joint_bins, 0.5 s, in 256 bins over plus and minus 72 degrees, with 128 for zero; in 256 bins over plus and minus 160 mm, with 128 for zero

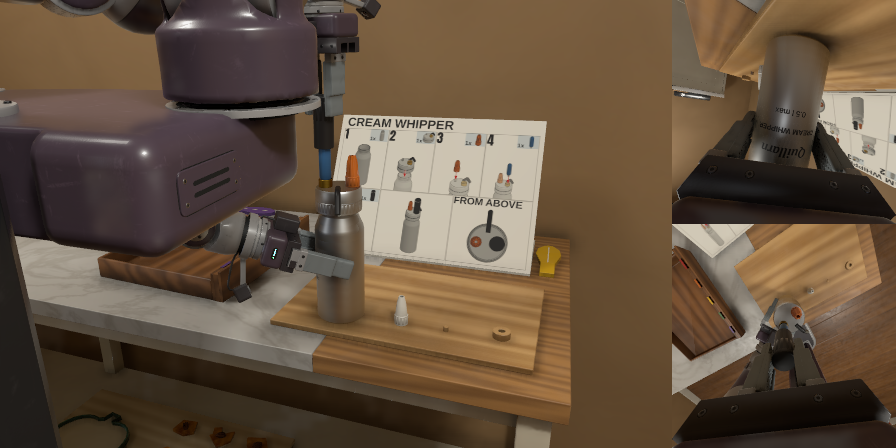R joints -10 6 30 107 0 37 -150, 384 -131 342, 0 0 -100, -34 -94 0, 29. L joints -34 83 17 95 -24 -84 -6, 390 -147 108, 47 -81 -33, 86 50 0, 76. Torso joints 872. Base. Camera -362 -435 447, 88 34 -33, 35 -94 -2

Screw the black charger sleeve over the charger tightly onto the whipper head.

128 134 134 127 128 117 128 50 128 128 128 128 128 128 128 178 128 128 128 128
